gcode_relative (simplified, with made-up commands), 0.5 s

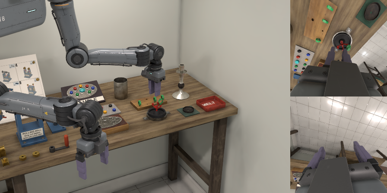R 506 -82 166, 0 0 -100, 0 -100 0, 94. L 285 566 123, 0 0 -100, 99 -11 0, 26. Base. Camera 1329 -864 1009, -54 70 -46, 79 61 -1

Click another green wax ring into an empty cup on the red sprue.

T2 G91 G1 X-70.9 Y1.0 Z-3.8 A-0.2 B0.2 C41.5 S25.9
